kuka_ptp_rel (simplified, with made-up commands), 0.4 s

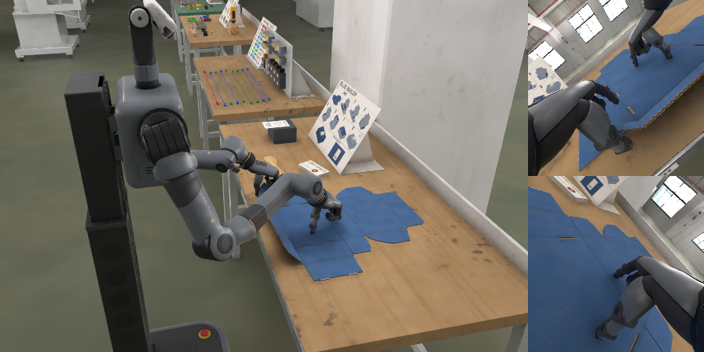R joints 13 15 -33 98 12 -62 13, 564 -55 16, 2 2 -100, 89 45 3, 66, tips 17 -12 121, 28 97 126, 6 44 75, -13 40 67. L joints -19 27 -33 128 -8 -54 32, 430 137 43, 16 -8 -98, -97 18 -17, 48, tips 18 -3 123, 28 -91 125, 6 -44 75, -13 -41 66. Torso joints 694. Base. Camera 44 -1319 907, 21 86 -46, 97 -24 -1

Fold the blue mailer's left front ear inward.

R: PTP_REL {A1 0.18, A2 0.31, A3 0.11, A4 0.09, A5 1.29, A6 -0.17, A7 -0.83}
R: GRIP(51.0)
R: SET_index({index_x 0.9, index_y 1.1, index_z -0.4})
L: PTP_REL {A1 4.50, A2 6.53, A3 3.62, A4 -0.71, A5 12.26, A6 4.26, A7 -3.29}
L: GRIP(49.7)
L: SET_thumb({thumb_x -1.1, thumb_y 2.1, thumb_z 0.0})
